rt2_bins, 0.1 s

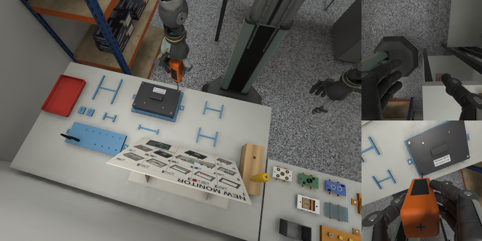R 384 -349 226, 2 0 -100, -30 -95 0, 36, tips 0 -28 145, 23 22 146, 0 26 146, -23 24 146. L 330 225 130, -1 0 -100, 99 -11 -1, 69, tips 0 44 145, 23 -43 147, 0 -43 147, -23 -43 147. Base. Camera 782 -214 789, -33 -11 -94, -26 97 -2

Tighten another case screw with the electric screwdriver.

0 127 128 127 128 128 128 213 128 128 128 128 128 128 128 128 128 128 128 128 128 128 128 128 128 128 115 128 128 128 128 128 128 128 128 128 128 128 128 128 128 128
